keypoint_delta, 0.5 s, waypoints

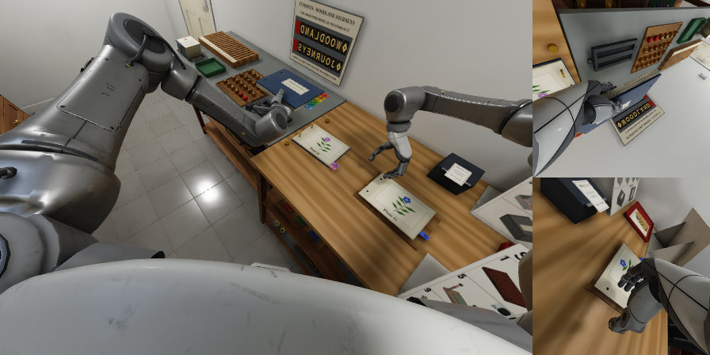R 436 547 401, -24 97 -1, 57 13 -81, 63, tips 12 11 134, 25 91 136, 6 91 135, -12 91 131. L 69 364 638, 29 -47 83, -8 -88 -47, 30, tips 26 -86 118, 33 -127 126, 6 -135 133, -21 -128 127. Base. Head 9 57. Camera 1512, 0 84 54, 100 0 0

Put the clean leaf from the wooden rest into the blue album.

R500541505498499504503501497t500500500i500500500m500500500r500500500 L500501501501508505499482493t505479478i498528508m500500501r500504502 B500500500
